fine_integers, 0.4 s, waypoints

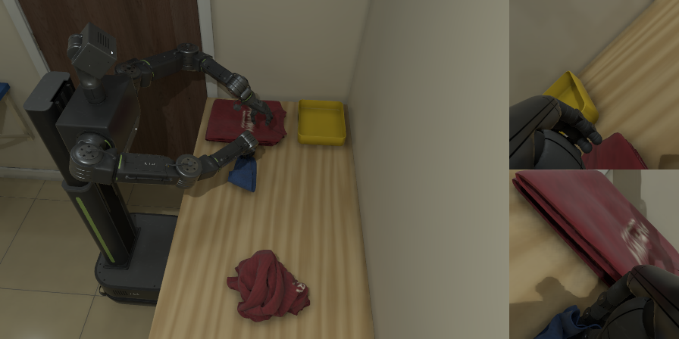R 515 181 15, 0 -2 -100, -7 100 -2, 0, tips 13 32 105, 19 43 106, 7 43 106, -10 38 102, -23 40 92. L 575 264 133, 0 0 -100, -100 0 0, 37, tips 13 -15 104, 17 -64 105, 3 -64 105, -10 -64 103, -23 -67 91. Base. Camera 641 -968 1265, -5 65 -76, 100 8 1
51549,18055,1482,-1044,31379,-250,0,1323,3221,10479,1928,4261,10569,749,4349,10650,-1032,3803,10223,-2346,4023,9185,57542,26358,13277,-22163,22242,-56,3692,1278,-1462,10416,1729,-6399,10537,299,-6429,10507,-1040,-6448,10259,-2282,-6655,9144,0,0,0

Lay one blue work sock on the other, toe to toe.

51477,16293,4523,-1047,31396,832,0,1683,6391,8882,1566,2572,9713,376,3241,10029,-1048,3884,10203,-2341,4045,9183,57567,26388,13247,-22164,22240,-46,3713,1266,-1468,10413,1731,-6383,10535,348,-6458,10455,-1094,-6479,10289,-2276,-6577,9171,0,1,1
